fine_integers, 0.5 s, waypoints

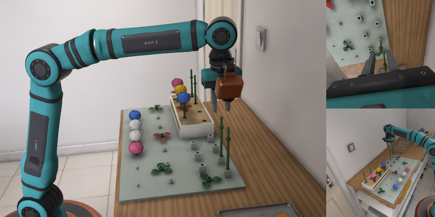R 754 -161 209, 0 0 -100, 100 6 0, 30. Camera 572 -1054 595, 1 92 -39, 100 -3 -7
75434,-16096,20925,-21481,-22870,-37,2959

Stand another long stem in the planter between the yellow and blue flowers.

75520,-16401,16742,-21527,-22909,15,2959
